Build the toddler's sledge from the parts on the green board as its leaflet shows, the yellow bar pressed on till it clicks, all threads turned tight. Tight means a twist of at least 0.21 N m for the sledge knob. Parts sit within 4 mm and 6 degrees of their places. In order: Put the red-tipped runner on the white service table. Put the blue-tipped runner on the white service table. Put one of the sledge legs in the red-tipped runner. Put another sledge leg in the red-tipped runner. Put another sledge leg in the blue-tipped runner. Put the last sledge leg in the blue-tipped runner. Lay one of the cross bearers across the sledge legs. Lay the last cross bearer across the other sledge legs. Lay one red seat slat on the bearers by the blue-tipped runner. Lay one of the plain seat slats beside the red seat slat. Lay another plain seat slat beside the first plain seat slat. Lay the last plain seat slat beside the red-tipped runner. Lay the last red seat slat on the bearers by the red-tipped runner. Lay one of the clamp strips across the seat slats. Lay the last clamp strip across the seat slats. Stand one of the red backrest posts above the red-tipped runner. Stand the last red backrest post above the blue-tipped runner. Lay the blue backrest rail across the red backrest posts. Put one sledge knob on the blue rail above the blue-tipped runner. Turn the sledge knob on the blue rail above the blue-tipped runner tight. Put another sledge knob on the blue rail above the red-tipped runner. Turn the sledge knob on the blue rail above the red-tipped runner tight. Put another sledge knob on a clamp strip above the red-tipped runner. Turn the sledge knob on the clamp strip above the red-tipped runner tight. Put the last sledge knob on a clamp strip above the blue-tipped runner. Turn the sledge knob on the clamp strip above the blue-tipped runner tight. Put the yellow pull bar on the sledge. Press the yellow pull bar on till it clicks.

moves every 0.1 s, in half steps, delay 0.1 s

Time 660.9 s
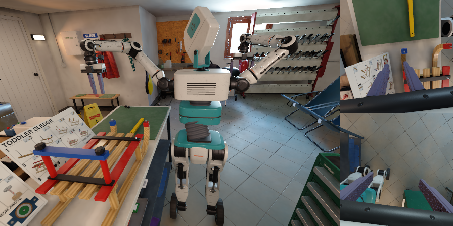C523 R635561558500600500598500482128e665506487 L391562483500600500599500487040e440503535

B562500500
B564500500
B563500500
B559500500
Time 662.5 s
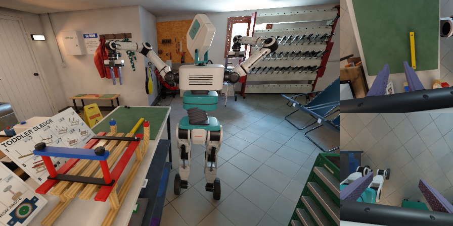C523 R645561614500600500598500482128e675506546 L401562539500600500599500487040e451503594

L495518525500492500500
L489538551500482500500
L483556573500474500500
L480566590500468500500
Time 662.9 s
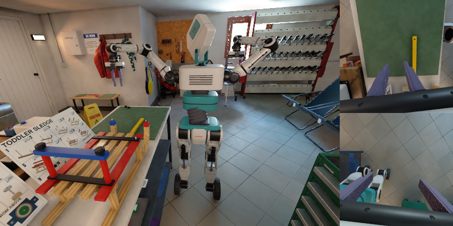C523 R645561614500600500598500482128e675506546 L399568546500600500600500496040e451506599

L480570595500466500500
L479570596500466500500
L479570596502468501500
L479570596503468499500e515534546
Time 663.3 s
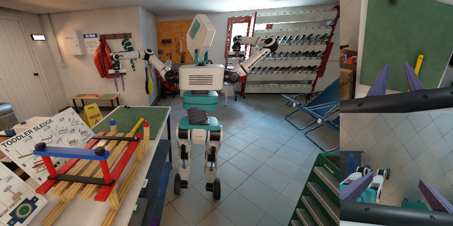C523 R645561614500600500598500482128e675506546 L395584568500600499598500522040e452516615

L479570596503466499500e513532538
L479570596502466501500
L479570596502466501500
L479570596502466501500
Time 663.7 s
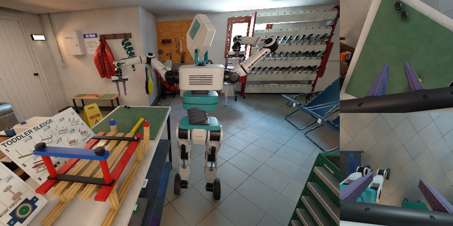C523 R645561614500600500598500482128e675507546 L390600589500600500589500546040e455525625

L478570594500466500500
L478570594500466500500
L479572596502466501500
L479570596502466501500e497542512
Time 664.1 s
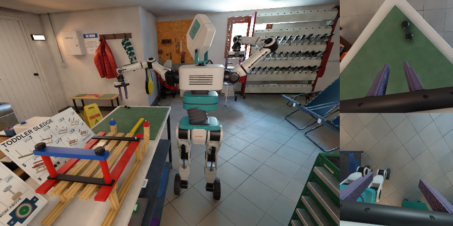C523 R645561614500600500598500482128e675506546 L385616611501600499573500568040e456536631

L478568594502466501500e492544507
L478566589502468501500e489548503
L483554573502474501500
L488538553502482501500
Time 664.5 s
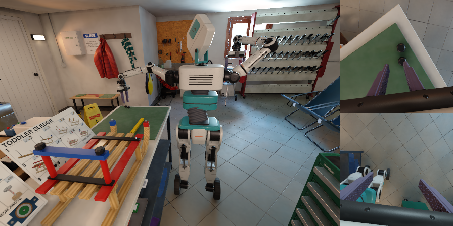C523 R645561614500600500598500482128e676506546 L381631631501600499554500584040e454547633

L494518526502490501500
L498504508
hold
hold
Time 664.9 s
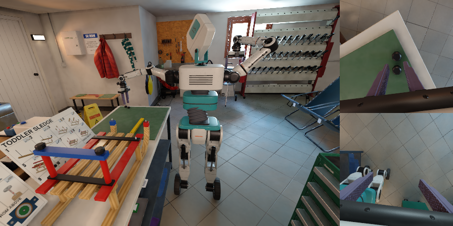C523 R645561614500600500598500482128e676506546 L380635636501600500549500587040e453551633

L488512509501514503500
L478526517499526502500
L480534514500524500500
L488536509500518500500
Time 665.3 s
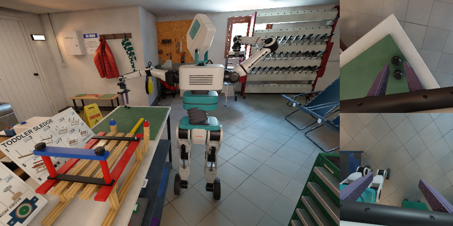C523 R645561614500600500598500482128e676506546 L377639639500600500559500581040e451554631

L493534505
L496530502502502501500
L500520500
hold
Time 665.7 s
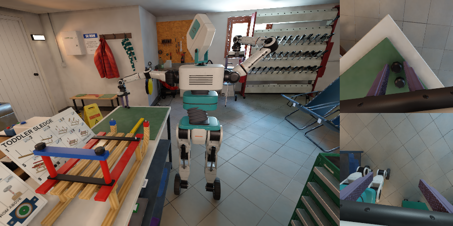C523 R645561614500600500598500482128e676506546 L376646640500600500564500577040e448559629

hold
L499498502500500500460
hold
hold
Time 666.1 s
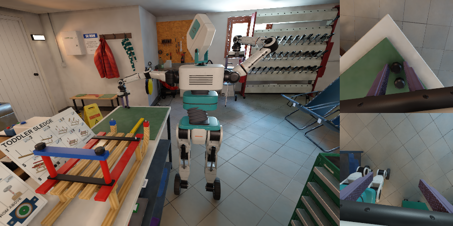C523 R645561614500600500598500482128e676506546 L376646640500600500564500577040e448560629

hold
hold
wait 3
L500476500
L500454500e505468503
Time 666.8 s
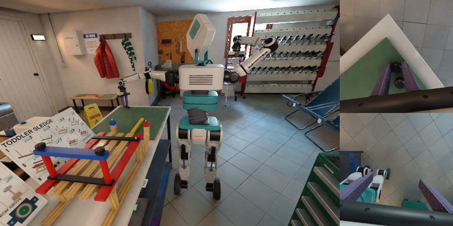C523 R645561614500600500598500482128e676506546 L376646640500600500564500577029e448560629

L502448501
L501456498
L501474498
hold
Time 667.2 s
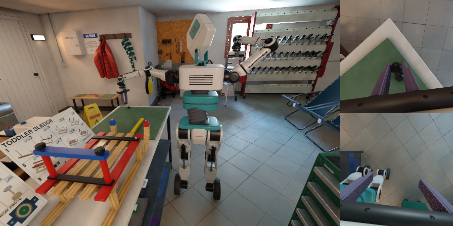C523 R645561614500600500598500482128e676506546 L376636640500600500564500577029e449553630

L499500502
hold
hold
L507482481500482500500
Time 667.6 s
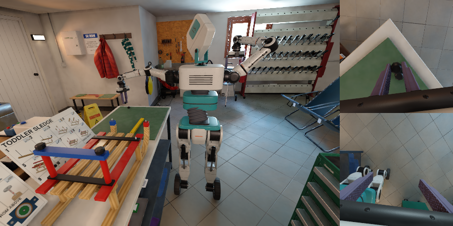C523 R645561614500600500598500482128e676506547 L376635640500600500564500577029e449553630

L512462459500464500500
L515450446500452500500
L517444438498446499500e519462507
L518442437498444499500e517460503
